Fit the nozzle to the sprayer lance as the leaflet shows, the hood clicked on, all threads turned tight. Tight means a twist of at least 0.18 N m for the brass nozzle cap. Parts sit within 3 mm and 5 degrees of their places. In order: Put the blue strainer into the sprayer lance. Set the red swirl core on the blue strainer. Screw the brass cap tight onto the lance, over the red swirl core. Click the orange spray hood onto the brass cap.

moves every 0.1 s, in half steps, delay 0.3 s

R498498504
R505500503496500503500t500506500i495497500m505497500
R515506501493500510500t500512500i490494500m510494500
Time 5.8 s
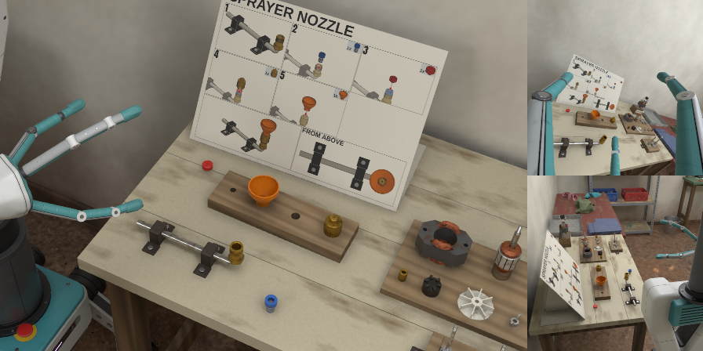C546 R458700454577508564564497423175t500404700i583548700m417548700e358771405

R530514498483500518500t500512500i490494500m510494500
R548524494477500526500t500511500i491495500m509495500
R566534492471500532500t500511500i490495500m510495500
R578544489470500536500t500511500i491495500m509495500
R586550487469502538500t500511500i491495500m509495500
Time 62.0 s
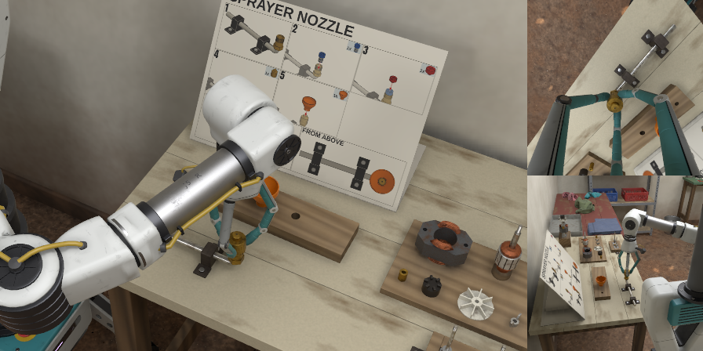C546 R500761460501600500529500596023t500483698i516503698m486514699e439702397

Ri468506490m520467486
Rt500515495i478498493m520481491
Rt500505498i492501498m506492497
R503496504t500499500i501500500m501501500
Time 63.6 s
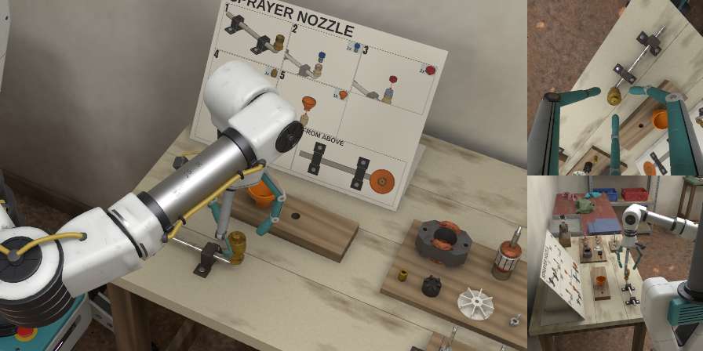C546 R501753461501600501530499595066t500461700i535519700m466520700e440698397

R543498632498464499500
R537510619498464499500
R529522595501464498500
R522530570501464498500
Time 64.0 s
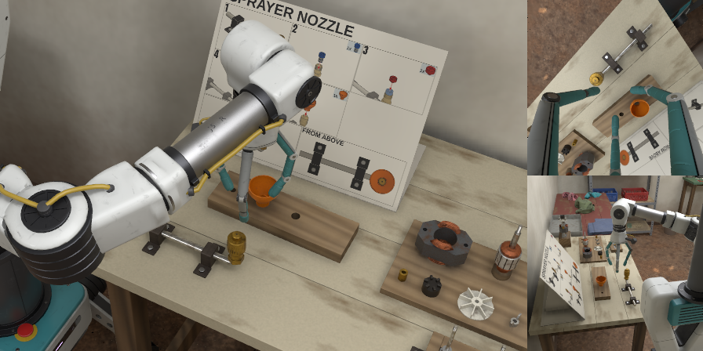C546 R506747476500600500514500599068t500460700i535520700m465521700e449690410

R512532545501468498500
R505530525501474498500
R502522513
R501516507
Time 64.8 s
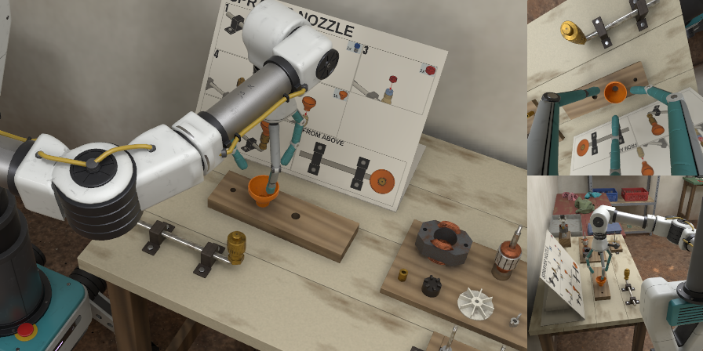C546 R512754495500600500483500599068t500460700i535520700m465521700e457692425

R497508501499500502500
R496516500
R494524499
R494526499
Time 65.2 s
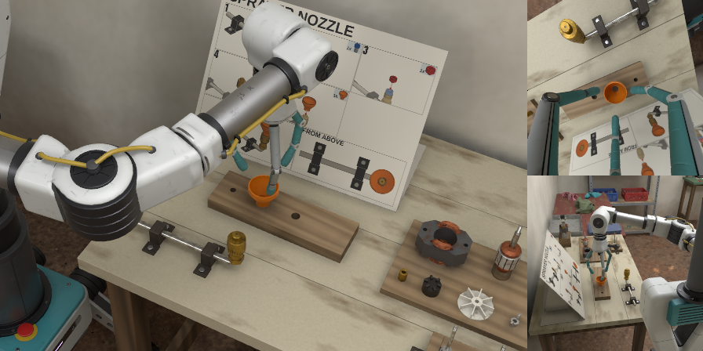C546 R512755495501600500483500599068t500460700i535520700m465521700e457692425

R496528500
R497528501t500503500i497499500m502498500
R499526502t500505499i494497499m506496499
R499522502t500513497i483491496m516490496
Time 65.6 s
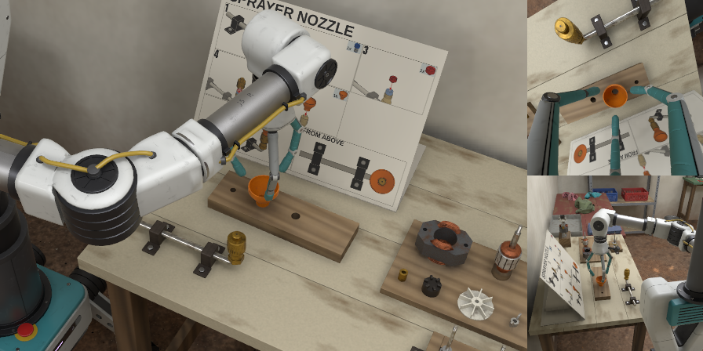C546 R512758494500600500483500598068t500460700i535520700m465521700e457694425

R499518502t500503500i497499500m503498500
Rt500503501i497499501m502499501
Rt500508499i489494498m511494498
R499502502t500521494i473484491m527485491
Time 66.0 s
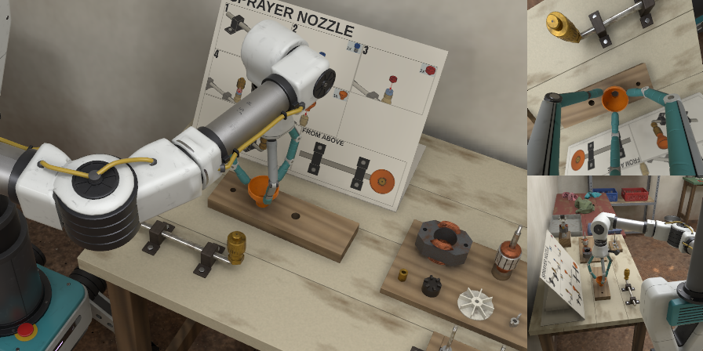C546 R511762494500600500483500598049t500468698i526515698m474515698e456696425

Rt500530491i463478485m538478485
Rt500528491m537479485
Rm536478485
hold
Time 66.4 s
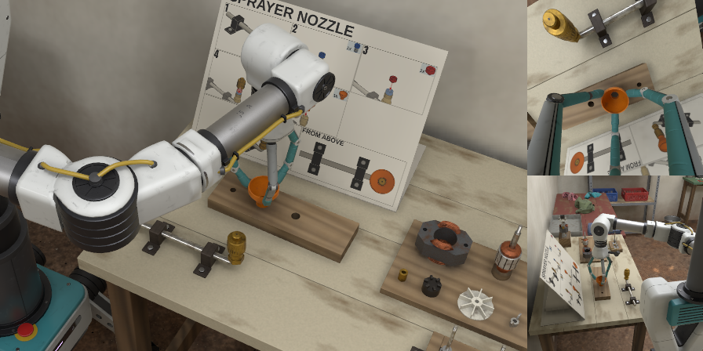C546 R512764494500600500483500598047t500470698i526515699m474515699e456697425

R498498504
R498492504
R498484504
R498466504
R497450501
R496428495500502500500
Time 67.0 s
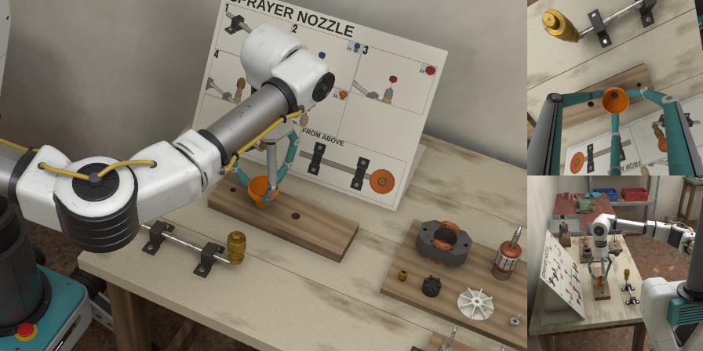C546 R511763494500600500483500599046t500471698i525515699m475515698e456697425

R494412486500504500500
R487404461500506500500
R478408434500506500500
R468428406500506500500
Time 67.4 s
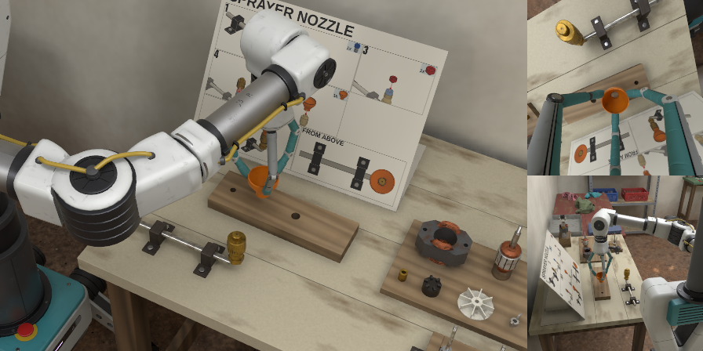C546 R511757494500600500483500599046t500471698i525515699m475515698e456694424

R463450390500506500500e444464405
R461472386500508500500e440470405
R462486392500508500500
R467496408500508500500
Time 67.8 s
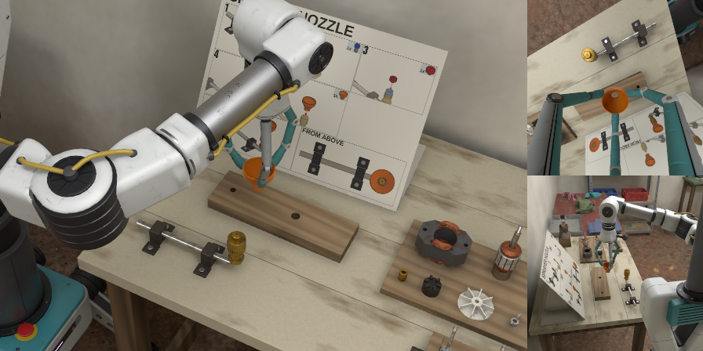C546 R508742483500600500486500599046t500471698i525515699m475515698e453687417

R473504427499506502500
R482510449499506502500
R487514468t500526492i463478484
R492514485
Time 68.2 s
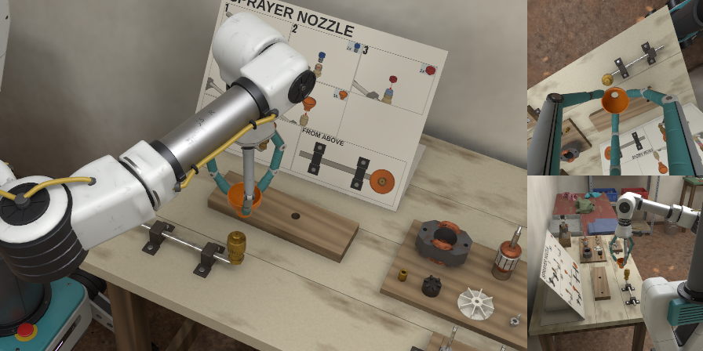C546 R503740466501600501490499600046t500471698i525515699m475515698e443683403

R497512494500502500500
hold
hold
R499500502
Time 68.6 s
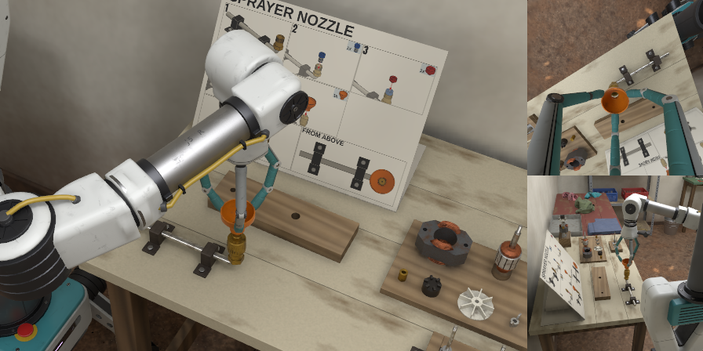C546 R501743461500600501493499600046t500471698i525515699m475515698e440685398

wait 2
R497500501
R496502498503500499500
R496506498
R498510499
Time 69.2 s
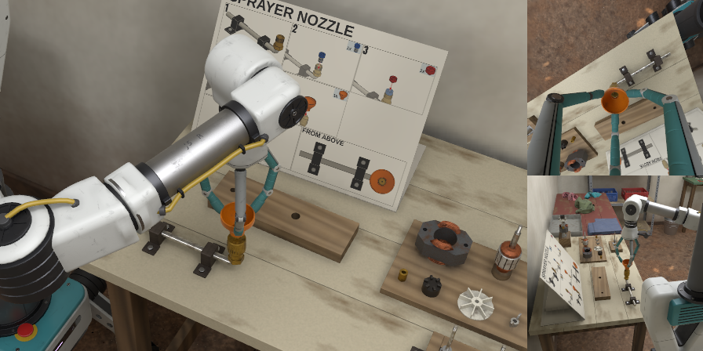C546 R501743460500600501493499600046t500471698i525515699m475515698e439685397

R499514502
R499516502
R499520502
R499522502
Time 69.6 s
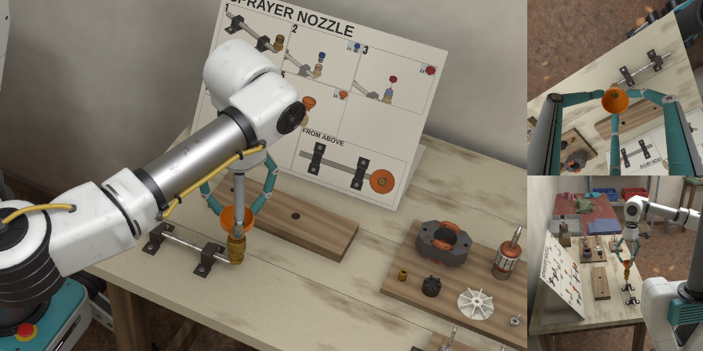C546 R500745460501600502493498600046t500471698i525515699m475515698e438686396

R499524502
R499530502t500526493i464478485m537479485
R499532502
R499528502t500527492i465479486
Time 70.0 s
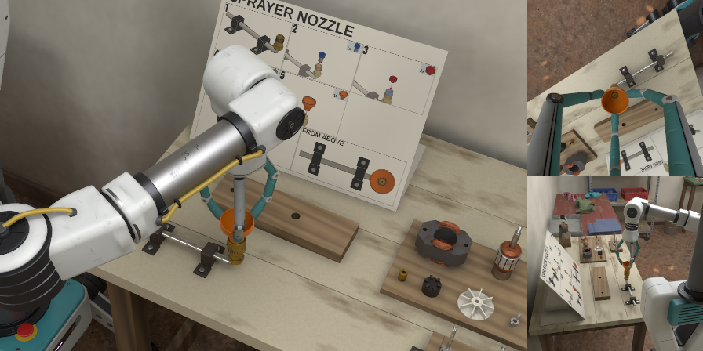C546 R500747460501600502493498600046t500471698i525515698m474515698e438688396

R499518502
R499508502
R499500502
R499496502
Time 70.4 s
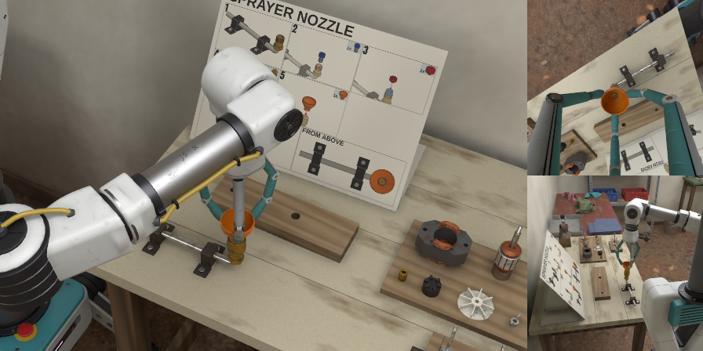C546 R500748460501600502493498600046t500470697i524515698m474514698e438688396

R497494501
R497494501
hold
hold
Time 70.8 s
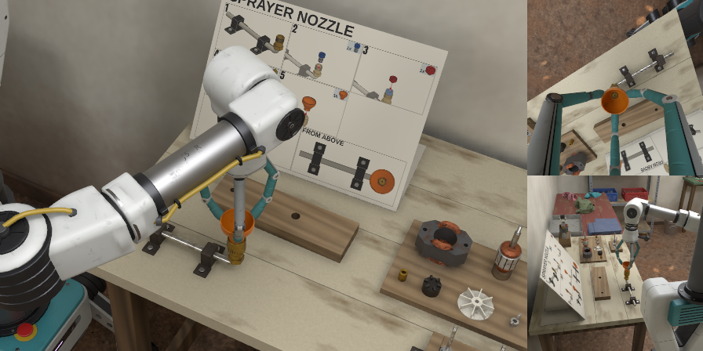C546 R501747460501600502493498600046t500471697i524515698m474515698e438688396

Rt500514497i481489495m519489495
Rt500499500i500499500m501500500
R499494502i501500500m499500500
R499494502t500498500i501500500m499500500
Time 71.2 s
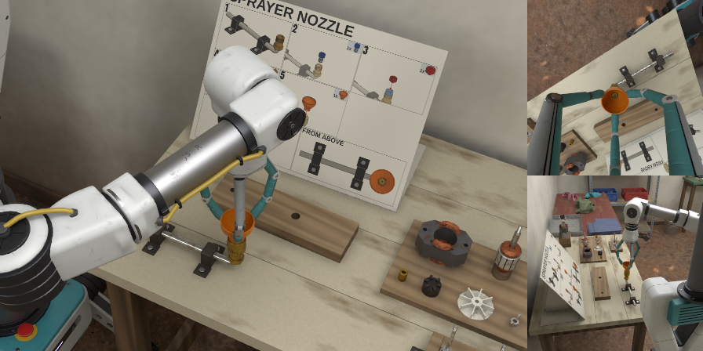C546 R500747460500600502493498600046t500471697i524515698m474515698e438688396

R499490502t500498500i501500500m499500500
R498486504t500498500i502501500m499501500
R498476504500502500500t500491501i509505500m492505500
R498466504t500485501i514507500m487508500
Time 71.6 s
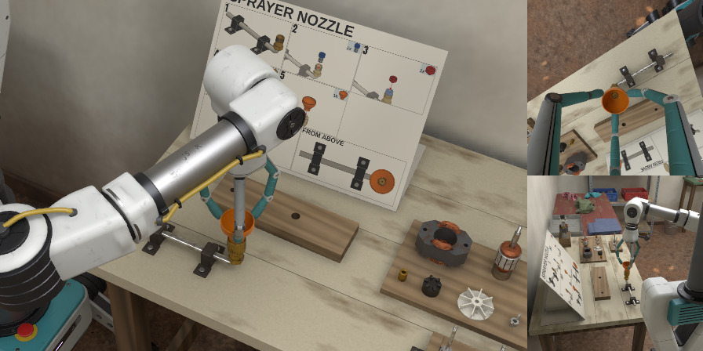C546 R500747460500600502493498600051t500468698i527517699m472516699e438688396

R496454503499500493500t500481501i517508500m484509500
R494444503499500484500t500488501
R487436502498500470500i506503500
R483432502499500459500t500499500
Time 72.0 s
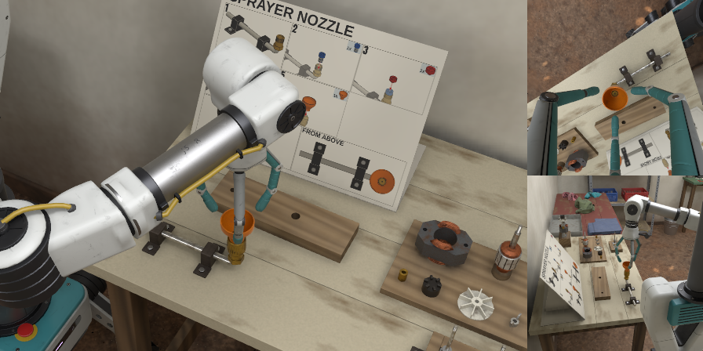C546 R500743460501600502494498600076t500455699i538523699m461522699e438686396

R478434504498500452500t500499500
R475434505499500450500
R470436505499500450500
R469438504499500450500
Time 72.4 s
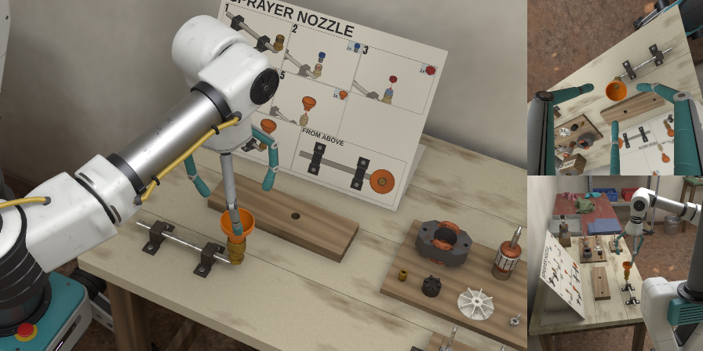C546 R500733460517599502493499600094t500447699i546526699m454527699e434682392

R467440503500500448500
R466442505500500448500
R469448504499500447500
R472454506499500450500
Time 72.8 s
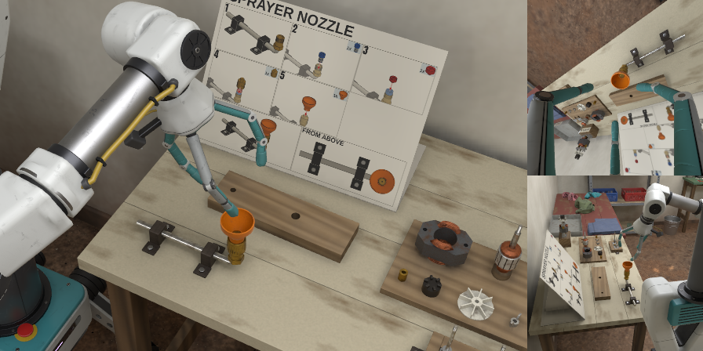C546 R497723460543590501494502600095t500446699i546527699m454527699e425678385

R478466504498500456500e448498470
R482476504500500466500
R489484503
R494492503499500488500
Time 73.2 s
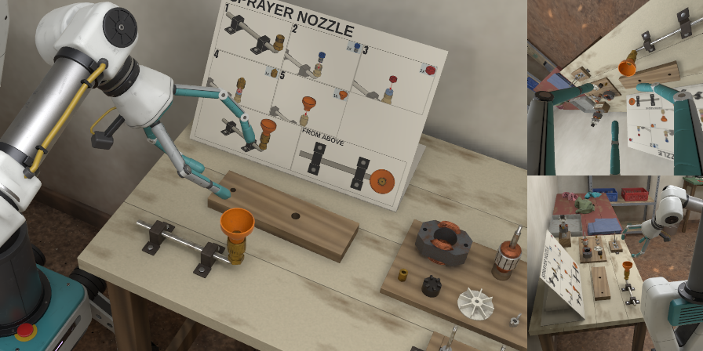C546 R494714460567575501495503600095t500446699i546527699m454527699e416677379

hold
hold
hold
hold
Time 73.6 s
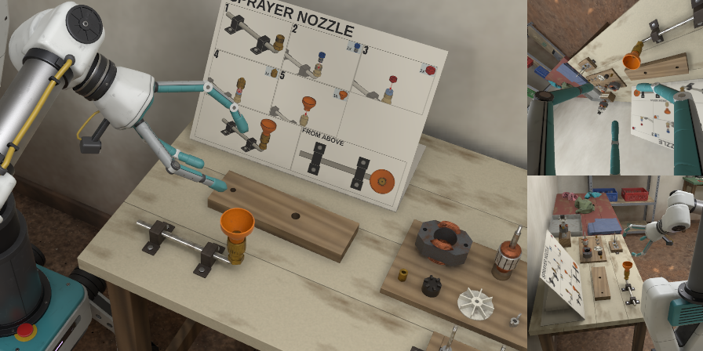C546 R493712460575566501495504600095t500446699i546527699m454527699e411676377

hold
hold
hold
hold
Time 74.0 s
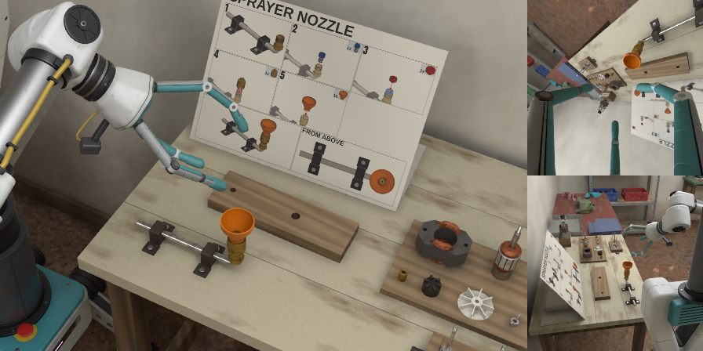C546 R493711460576565501495504600095t500446699i546527699m454527699e411676376

hold
hold
hold
hold
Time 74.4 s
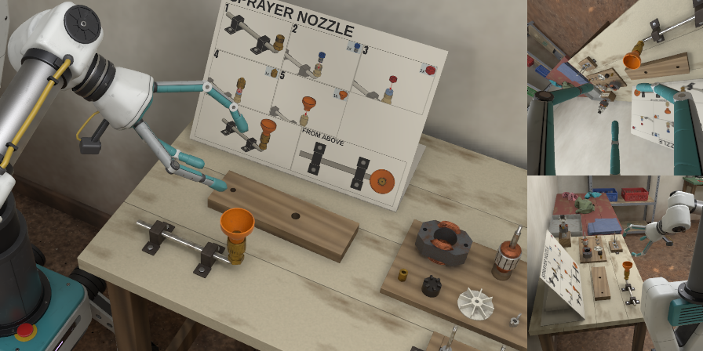C546 R493712460576565501495504600095t500446699i546527699m454527699e411676376

done
